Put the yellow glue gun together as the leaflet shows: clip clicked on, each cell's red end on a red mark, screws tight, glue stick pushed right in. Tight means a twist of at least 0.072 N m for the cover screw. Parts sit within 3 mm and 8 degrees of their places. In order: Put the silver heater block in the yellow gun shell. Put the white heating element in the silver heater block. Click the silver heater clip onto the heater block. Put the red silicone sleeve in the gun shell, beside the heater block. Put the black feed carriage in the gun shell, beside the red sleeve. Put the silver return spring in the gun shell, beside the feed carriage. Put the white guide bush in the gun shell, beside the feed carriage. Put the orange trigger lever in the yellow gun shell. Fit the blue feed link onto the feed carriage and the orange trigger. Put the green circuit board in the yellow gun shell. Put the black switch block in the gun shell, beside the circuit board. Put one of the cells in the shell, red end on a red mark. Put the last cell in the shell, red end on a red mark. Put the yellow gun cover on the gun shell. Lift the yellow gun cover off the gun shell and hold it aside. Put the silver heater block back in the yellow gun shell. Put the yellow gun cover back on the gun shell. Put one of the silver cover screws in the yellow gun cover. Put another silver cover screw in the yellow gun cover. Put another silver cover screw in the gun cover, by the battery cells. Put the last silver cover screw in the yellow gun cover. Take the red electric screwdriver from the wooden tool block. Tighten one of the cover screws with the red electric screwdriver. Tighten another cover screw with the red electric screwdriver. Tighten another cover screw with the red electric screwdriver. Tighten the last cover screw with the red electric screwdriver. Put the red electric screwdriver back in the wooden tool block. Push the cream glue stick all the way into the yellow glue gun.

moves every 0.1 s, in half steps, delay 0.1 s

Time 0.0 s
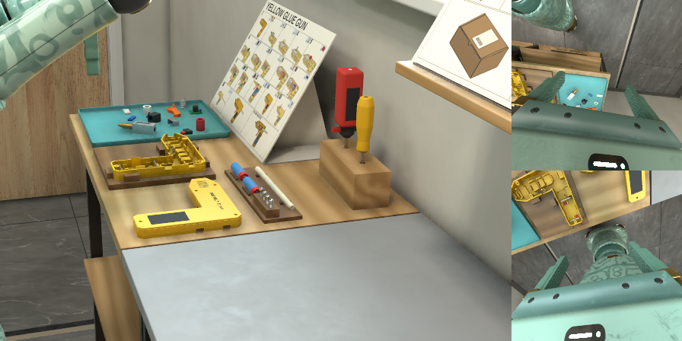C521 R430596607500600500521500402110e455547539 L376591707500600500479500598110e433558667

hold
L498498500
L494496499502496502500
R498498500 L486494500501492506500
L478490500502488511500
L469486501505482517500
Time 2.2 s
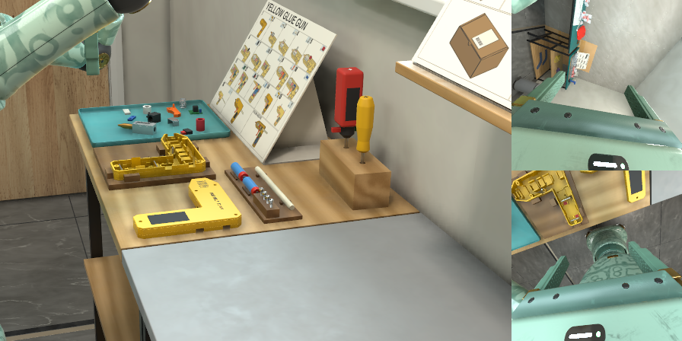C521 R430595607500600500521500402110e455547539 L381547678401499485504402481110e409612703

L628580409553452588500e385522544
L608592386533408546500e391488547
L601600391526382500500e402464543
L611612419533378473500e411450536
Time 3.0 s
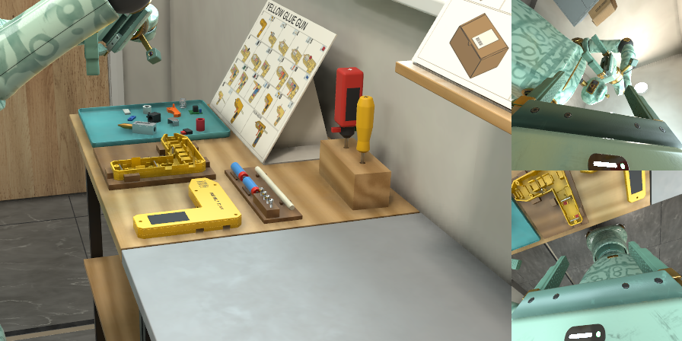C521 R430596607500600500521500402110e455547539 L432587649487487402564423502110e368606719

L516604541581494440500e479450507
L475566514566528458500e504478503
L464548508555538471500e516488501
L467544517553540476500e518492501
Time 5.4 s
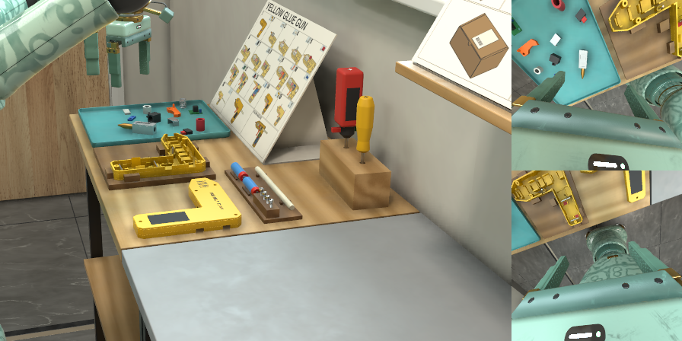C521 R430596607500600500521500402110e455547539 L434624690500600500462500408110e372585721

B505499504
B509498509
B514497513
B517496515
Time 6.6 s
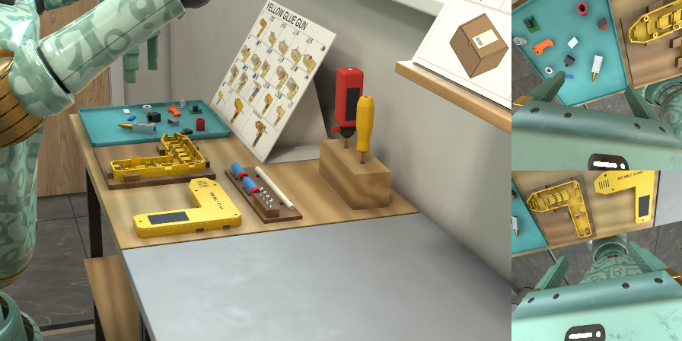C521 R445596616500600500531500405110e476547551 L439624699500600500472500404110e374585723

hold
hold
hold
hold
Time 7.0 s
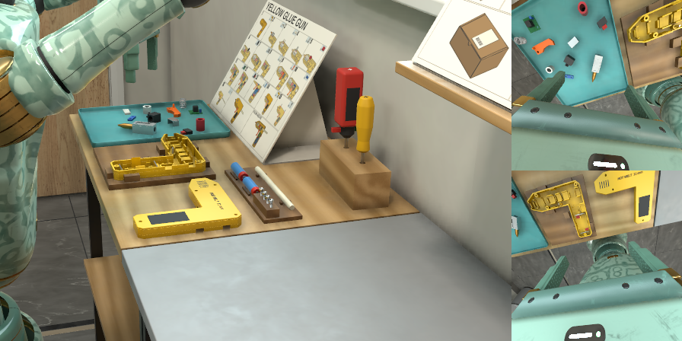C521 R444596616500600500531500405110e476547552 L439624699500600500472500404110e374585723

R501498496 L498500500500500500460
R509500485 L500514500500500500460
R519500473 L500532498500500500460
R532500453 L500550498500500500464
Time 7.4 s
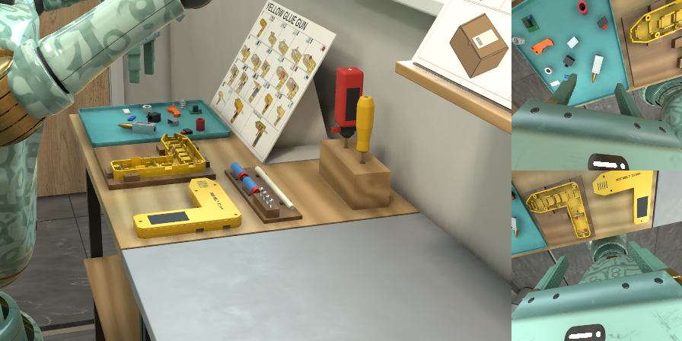C521 R445596615500600500531500405110e477547550 L439625699500600500472499404070e373586723

R544498432 L500564498
R554498420 L500562498
R559500414 L500552498500500498500
R559500410 L498540500
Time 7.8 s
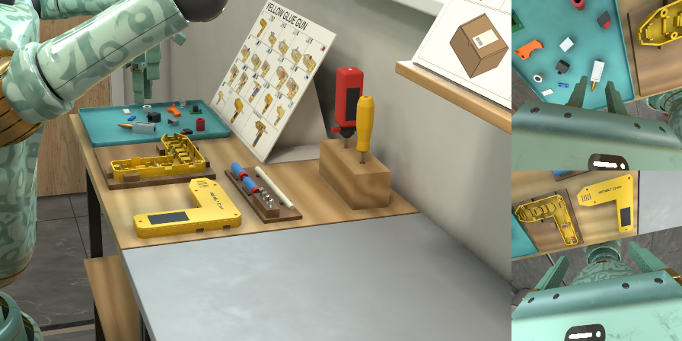C521 R455596602500600500531500405110e481548534 L439638699499600500472499404034e372589723

R560498408 L500526500
R562498409 L500514500
R563498409 L500508500
R561498411500500500500
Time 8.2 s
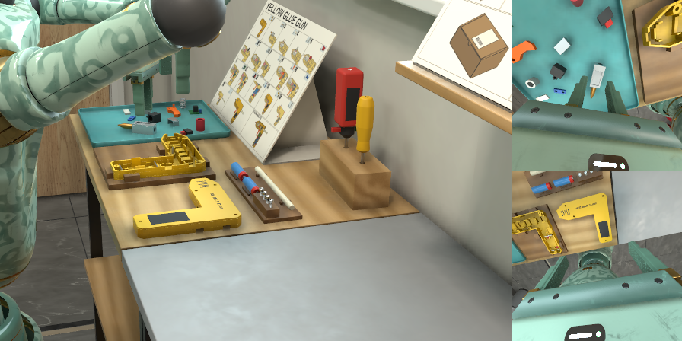C521 R469596582500600500531500405110e480552511 L439645699500600500472500404034e372591723

R561498411 L498502500
R556498418
R553498426498500498500
R545498436
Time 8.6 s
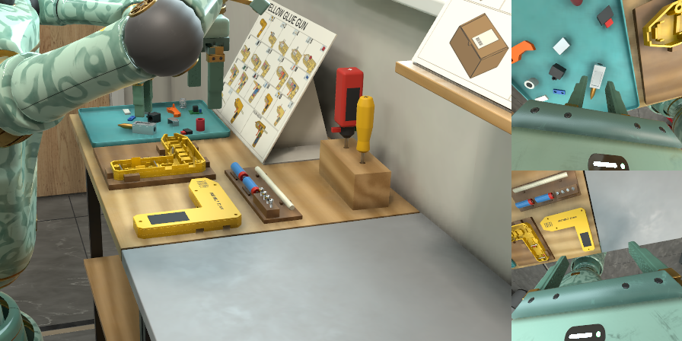C521 R484596561499600501531501405110e474556492 L439646699500600500472500404034e371591723

R535498449
R524498465
R516498476
hold
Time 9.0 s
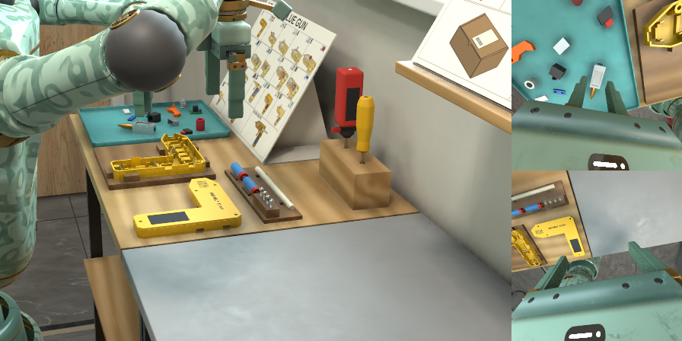C521 R491596551500600500531500405110e470559484 L439646699500600500472500404034e371591723

R503500496
hold
hold
R498498500 L498514498502500502500
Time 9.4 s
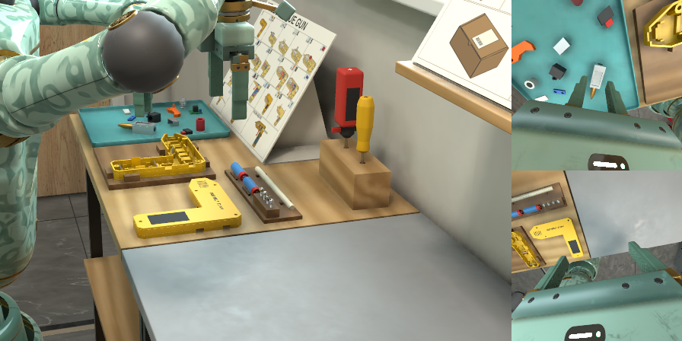C521 R491596550500600500531500405110e469559483 L439646699500600500472500404034e371591723

L498528498
L498530500
L498522500
L498514500
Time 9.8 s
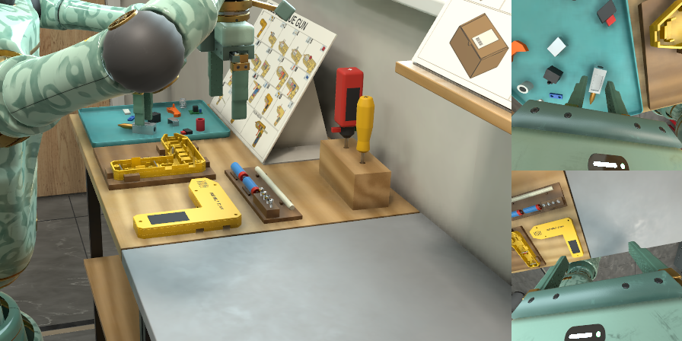C521 R491596550500600500531500405110e469559483 L439651699499600500472500404034e372592723

L498508500
hold
L500500500
L500500500500500500485
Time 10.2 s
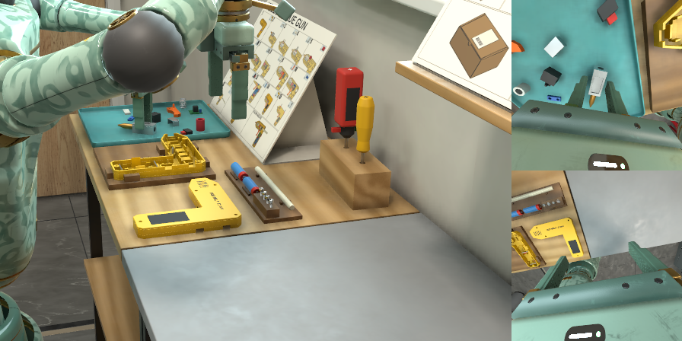C521 R491596550500600500531500405110e469559483 L439653699499600500472500404034e372592723

hold
hold
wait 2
L498498498500500500497
hold
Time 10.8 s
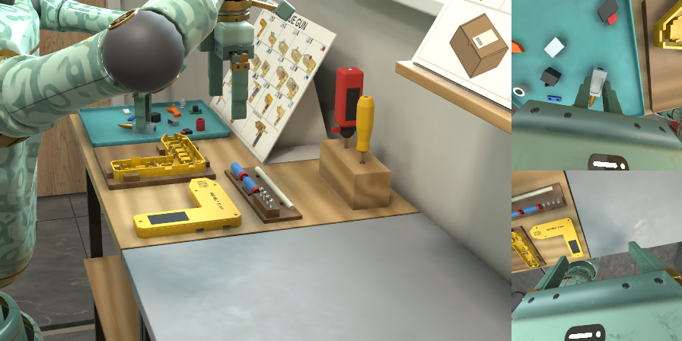C521 R491596550500600500531500405110e469559483 L439653699499600500472500404022e372593723

L500498500
hold
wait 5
L498480500
L498460498502502500500
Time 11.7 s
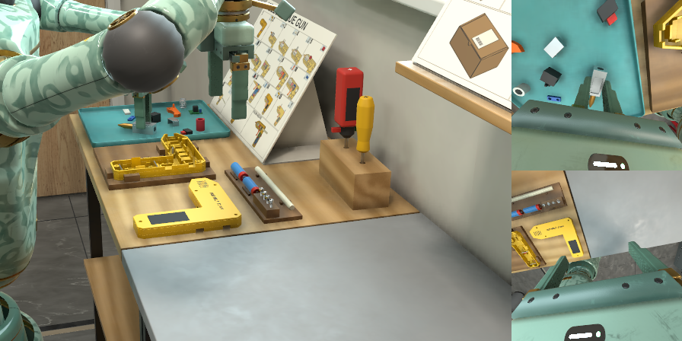C521 R491596550500600500531500405110e469559483 L439653699499600500472500404022e372593723

L501452496502510500500
L504450490500520500500
L514452474500532502500
L527458456500544502500
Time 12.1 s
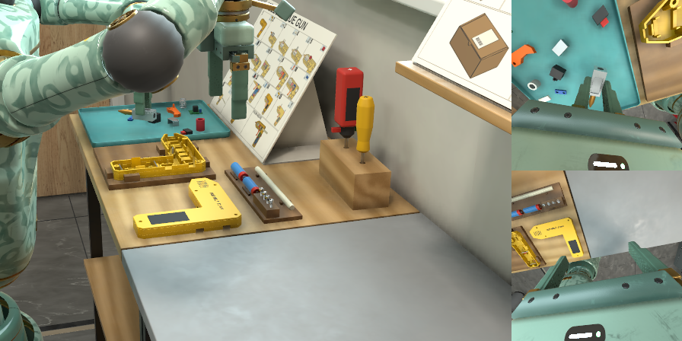C521 R491596550500600500531500405110e469559483 L440643698499600501464501407022e373590723

L541474438500554500500
L547488425498558500500e585492490
L550496419498560500500e590492484
L549502421498560500500
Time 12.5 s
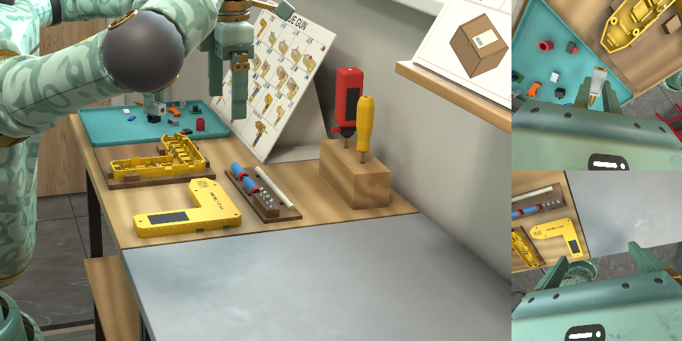C521 R491596550500600500531500405110e469559483 L448637685499600501431500428022e388589722

L542510432500554500500
L533518449500542498500
L520522467498530498500
L509522483498520500500
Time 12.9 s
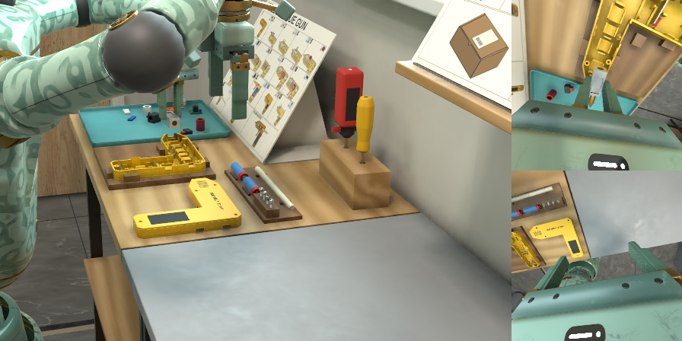C521 R491596550500600500531500405110e469559483 L457639671499600502409499458022e405589717

L503516494498510500500
L500510500
L498506502
L498504500
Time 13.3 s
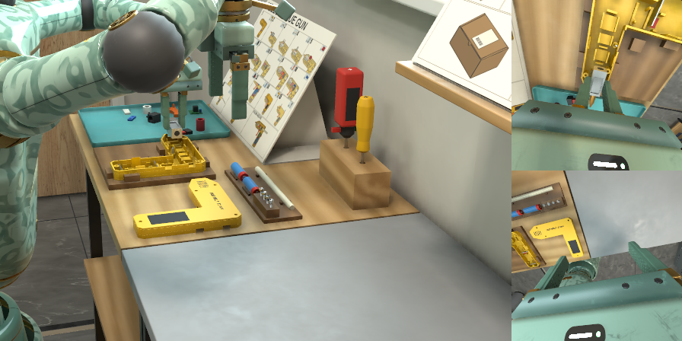C521 R491596550500600500531500405110e469559483 L459644668499600501405499470022e407591716

hold
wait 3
L500500500
hold
hold
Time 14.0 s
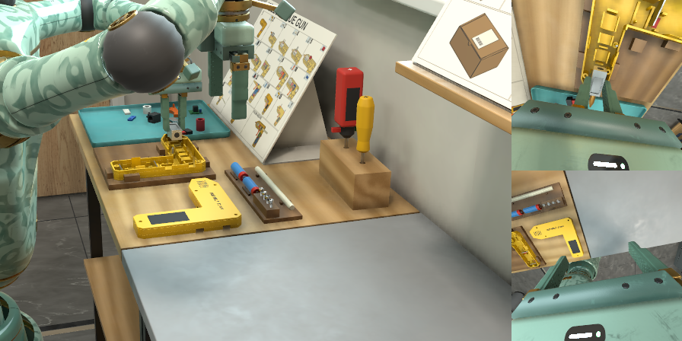C521 R491596550500600500531500405110e469559483 L459644668499600501405499470022e407591716

hold
L500502502
L500506502
L500508502
L500508500
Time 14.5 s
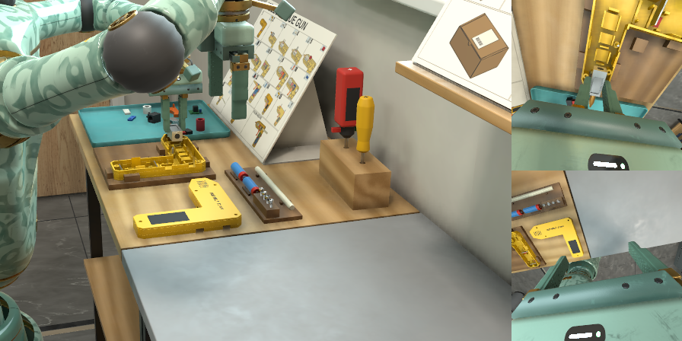C521 R491596550500600500531500405110e469559483 L459645668499600501405499470022e407592717

L500510500
L500510500
L498508500
L498506500
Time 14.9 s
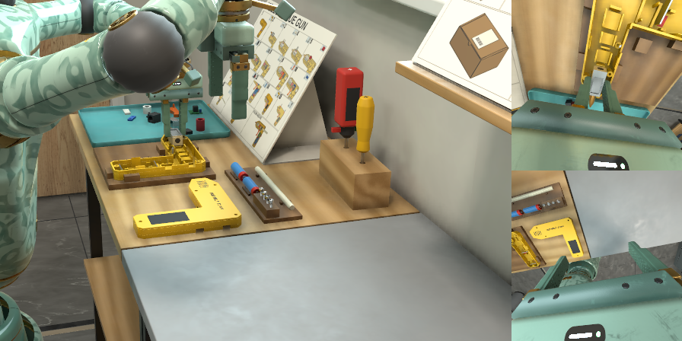C521 R491596550500600500531500405110e469559483 L460648669499600501405499470022e407593716

hold
L500500500
hold
L498500500
hold
L498500500500500500510
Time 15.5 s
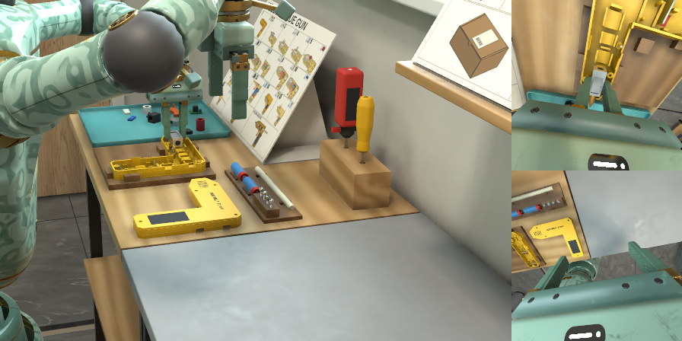C521 R491596550500600500531500405110e469559483 L460649669499600501405500470022e407593716

L498500500500500500503
hold
hold
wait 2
L500496500
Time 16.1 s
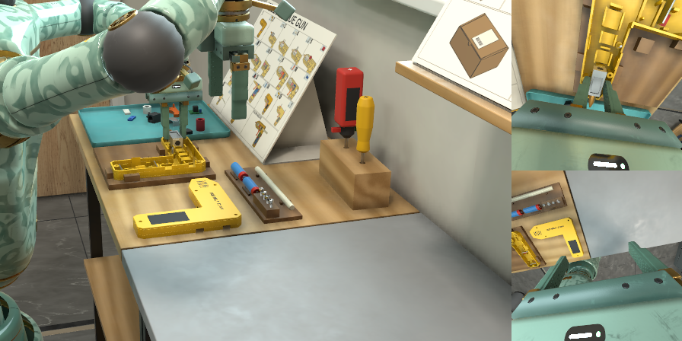C521 R491596550500600500531500405110e469559483 L459649669499600501405499470025e407593716

L500494500
hold
hold
hold
L498482500
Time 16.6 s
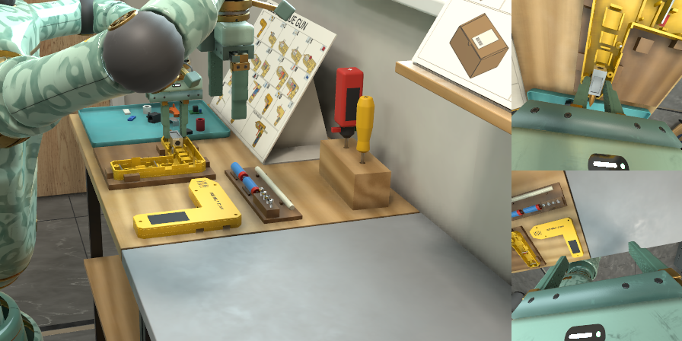C521 R491596550500600500531500405110e469559483 L460648669499600501405499470025e407593716

L495464505
L482460534
L467466564
L456480586
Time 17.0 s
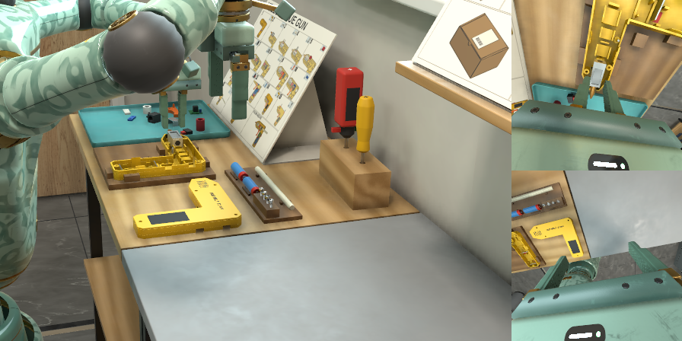C521 R491596550500600500531500405110e469559483 L458643672499600501405500470025e403590718

L450492597502500500500
L447498603
L446500605
L447498603
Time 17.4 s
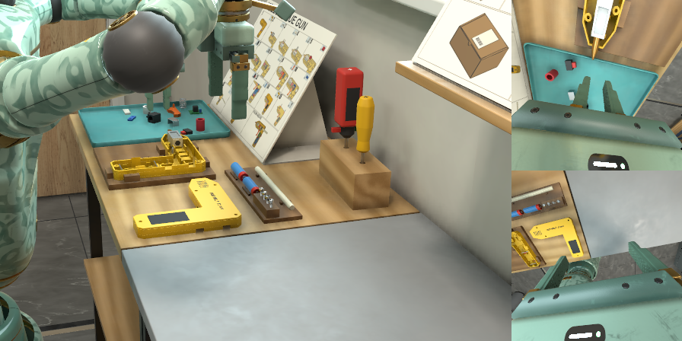C521 R491596550500600500531500405110e469559483 L447640692500600501405500470025e383588723

L447498601
L447498603
L447500603
L452508597
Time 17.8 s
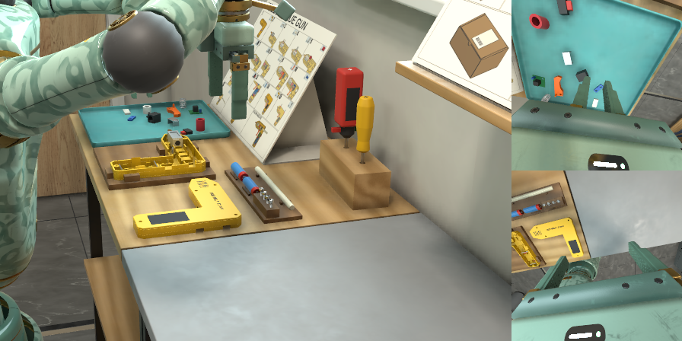C521 R491596550500600500531500405110e469559483 L437640712500600500405500470025e364588722

L458520584
L468534562
L479542541
L491538519
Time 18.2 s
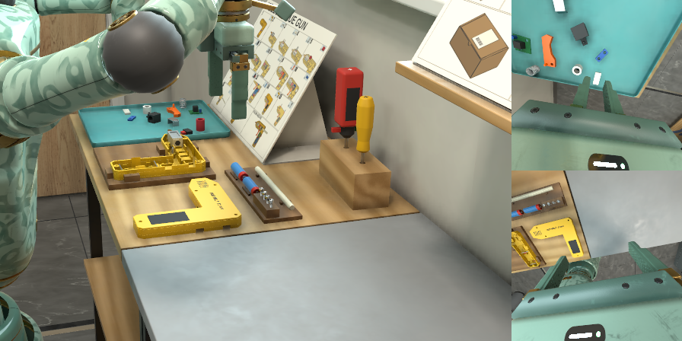C521 R491596550500600500531500405110e469559483 L425644733499600500405499470025e355589720

L497528508
L500516502
L500508500
hold
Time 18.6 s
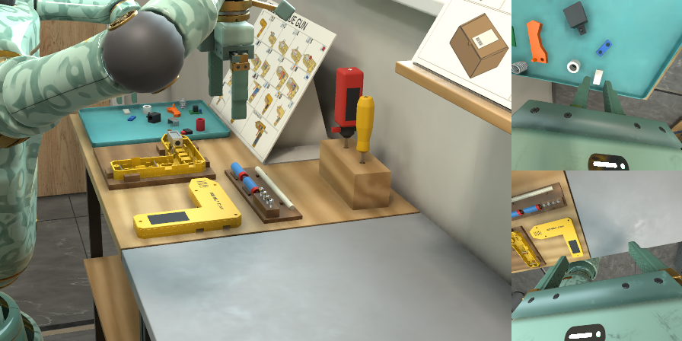C521 R491596550500600500531500405110e469559483 L424651735499600501405499470025e355589720

L498502498
hold
hold
L500500500
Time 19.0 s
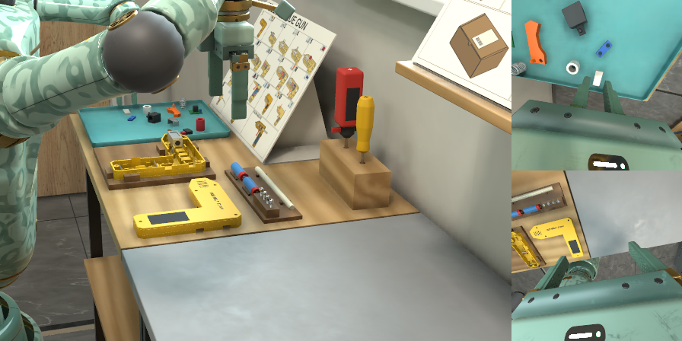C521 R491596550500600500531500405110e469559483 L424652735499600501405499470025e355589720

hold
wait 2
L498508500500498498500
L496516497
L496516497
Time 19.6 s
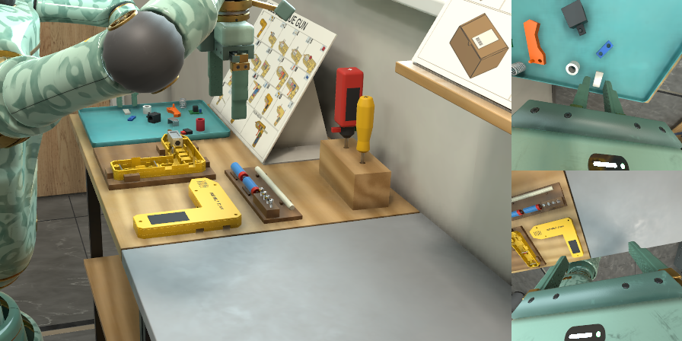C521 R491596550500600500531500405110e469559483 L424653735500600501405500469025e355589720

L500514500
L500510500
L500506500
hold
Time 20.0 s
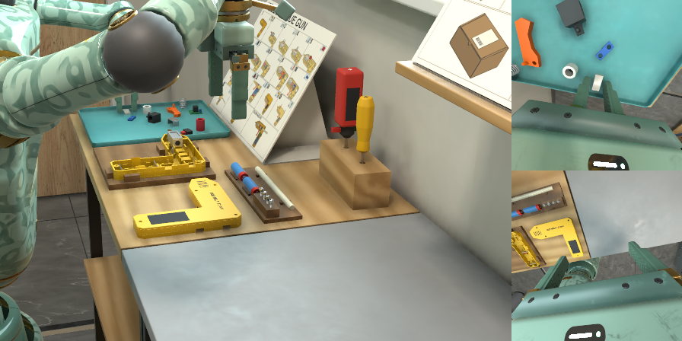C521 R491596550500600500531500405110e469559483 L424656735500600501405500469025e355589720

L498500498
L498500498500500500487
hold
hold
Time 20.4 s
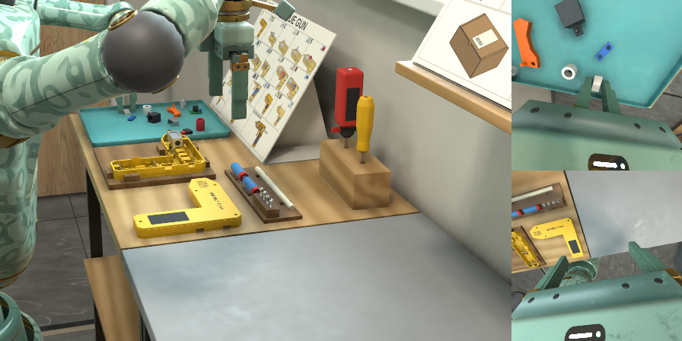C521 R491596550500600500531500405110e469559483 L424656735500600501405500469019e355589720

hold
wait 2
L500480500
L500458498
L504434488
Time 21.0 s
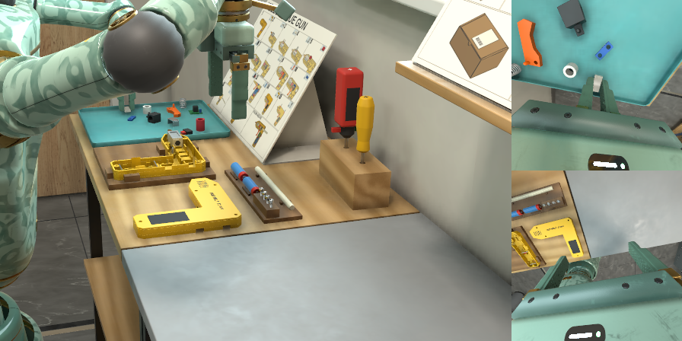C521 R491596550500600500531500405110e469559483 L424653735500600501405500469014e355589720

L512422474
L530438442
L545462412
L551482399
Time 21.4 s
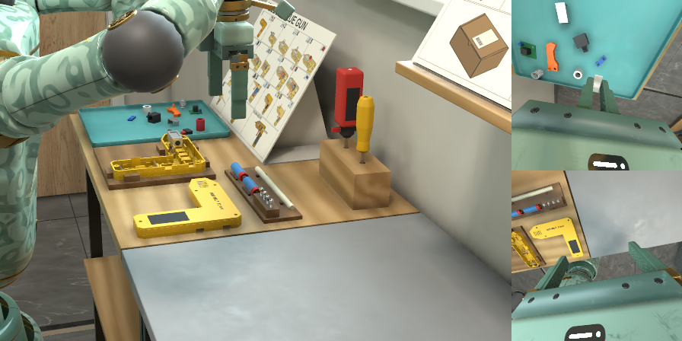C521 R491595550500600500531500405110e469559483 L428641728500600501405500469014e356588720

L554494395500502502500e567494513
L554500395
L554498393
L552502393498500500500
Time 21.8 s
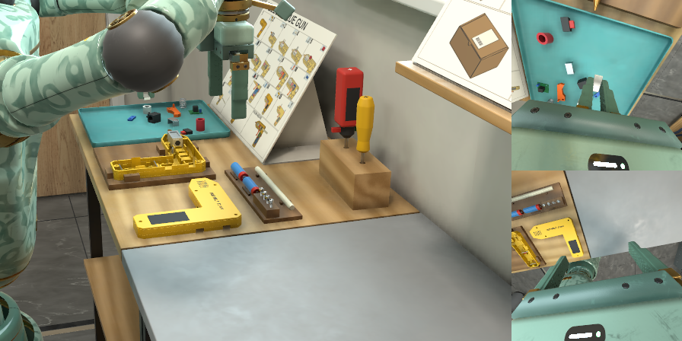C521 R491596550500600500531500405110e469559483 L441638703499600502405500469014e371587723

L554500395
L551500401
L546502406
L539508421
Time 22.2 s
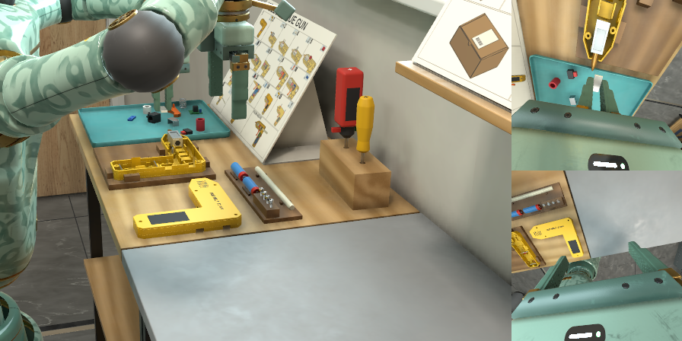C521 R491596550500600500531500405110e469559483 L453639681499600502405500469014e392588721

L530516440
L518520462
L509522479
L503516492
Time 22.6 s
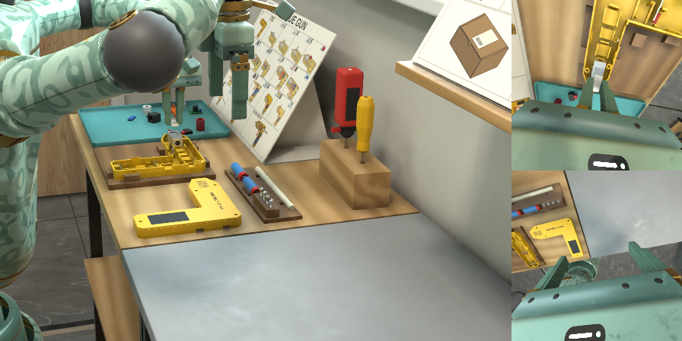C521 R491596550500600500531500405110e469559483 L459642670499600502405500469014e406590717

L500510498
L500506500
L498504500
L498502500
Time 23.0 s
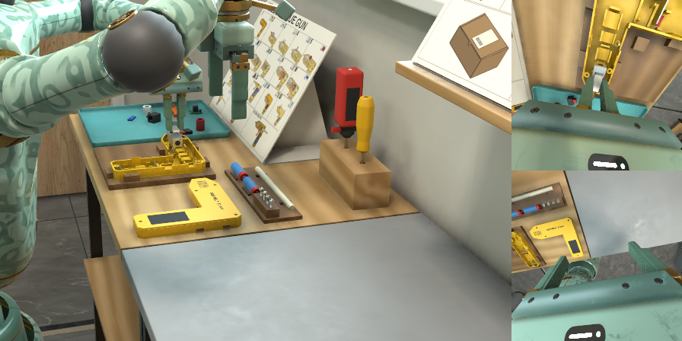C521 R491596550500600500531500405110e469559483 L460645669499600501405500469014e407592716

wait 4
L500500500
hold
hold
hold
L498500500498500500500
L498506498496500499500
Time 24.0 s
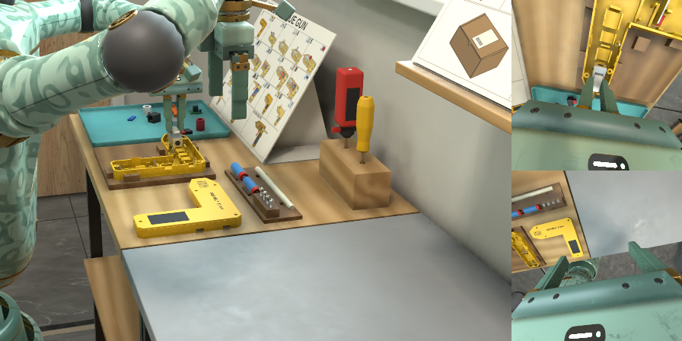C521 R491596550500600500531500405110e469559483 L460645669499600501405500469014e407592716

L500508498
L500506500
hold
L498500500
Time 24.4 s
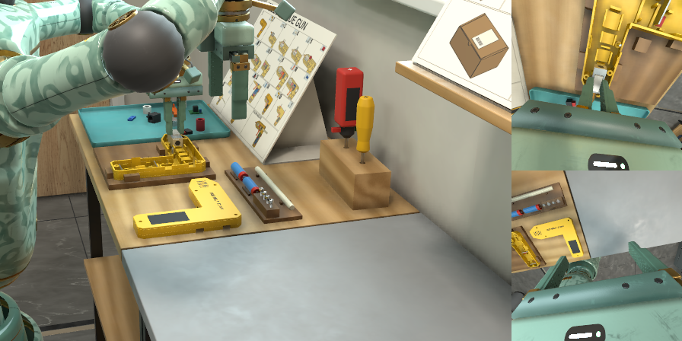C521 R491596550500600500531500405110e469559483 L460647669500600500405500469014e406593717

hold
hold
L500500500500500500504
hold
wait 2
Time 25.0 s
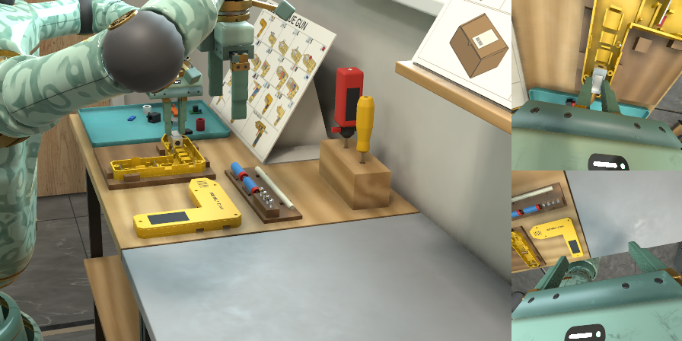C521 R491596550500600500531500405110e469559483 L460647669500600500405499469018e406593717

L498496500
L498494500
hold
hold
hold
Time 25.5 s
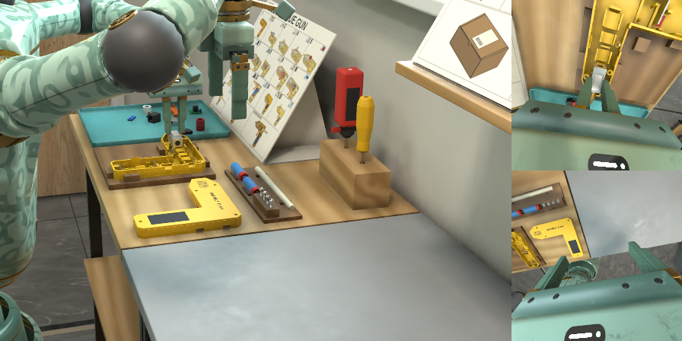C521 R491596550500600500531500405110e469559483 L460646669500600500405500469018e406593717

L498486500500504500500
L497474506500510500521
L496472522500522500500
L496476540500534500500
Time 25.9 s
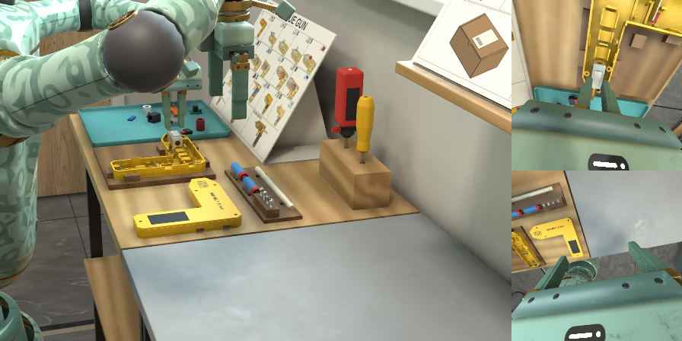C521 R491596550500600500531500405110e469559483 L459643670500600500403500475032e406591717

L495486558500544500500
L492494572500552500500
L491496580502556498500
L491498582502558498500
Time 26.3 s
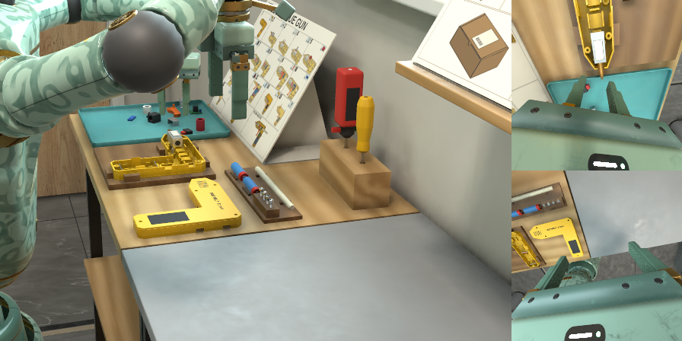C521 R491596550500600500531500405110e469559483 L458640684499600499401500511039e397587720

L491500582502558500500
L493502582502558500500
L493508582502558498500
L492516574502556498500
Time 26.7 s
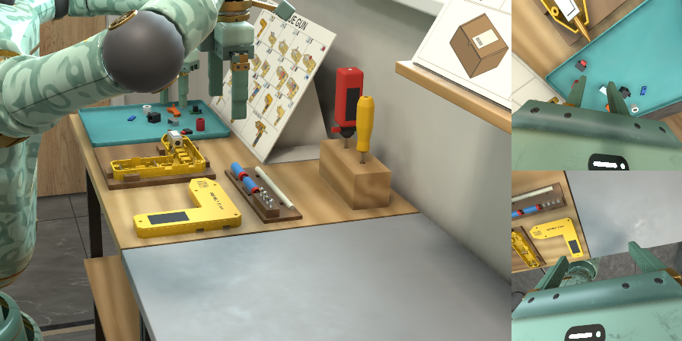C521 R491596550500600500531500405110e469559483 L456641702500600500415500553039e388586722

L493528556502550500500
L496536536502540500500
L497534518502530498500
L499524508500520498500
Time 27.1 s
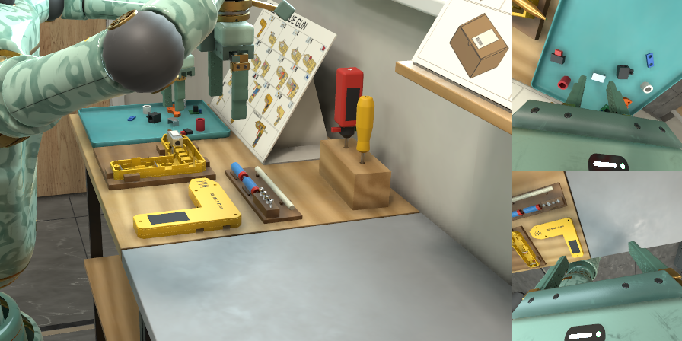C521 R491596550500600500531500405110e469559483 L455648713500600500439500579039e384587723

L500514502
L500508500
hold
L498502498
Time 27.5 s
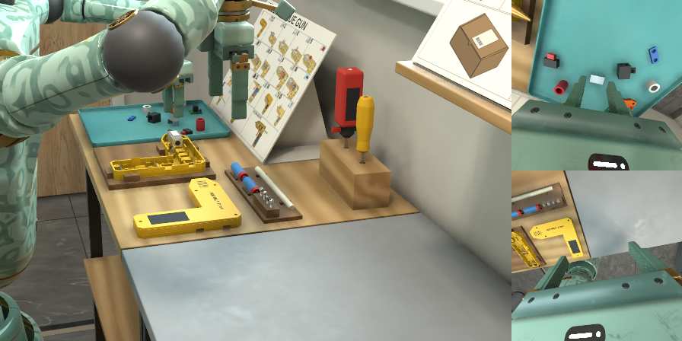C521 R491596550500600500531500405110e469559483 L455651714500600500444500583039e383588723

hold
hold
hold
L498508500
L496518499502502502500
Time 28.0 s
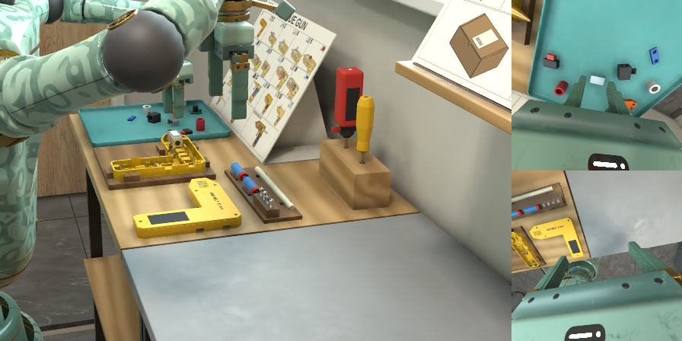C521 R491596550500600500531500405110e469559483 L454651713500600500444500583039e383588723

L498518500
L500512498500500500500
L498508498
L498506500
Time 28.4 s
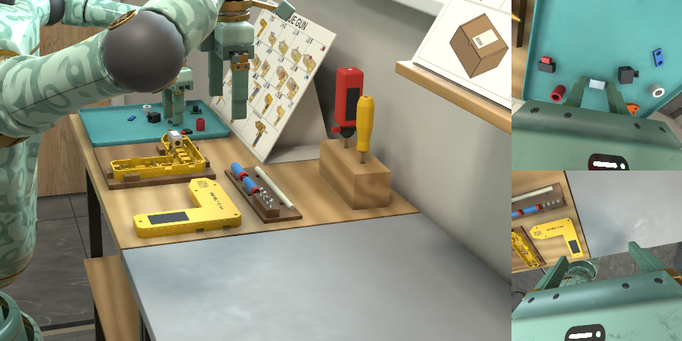C521 R491596550500600500531500405110e469559483 L454655713499600501444499583039e384589722

hold
L500500500
L500500500500500500482
hold
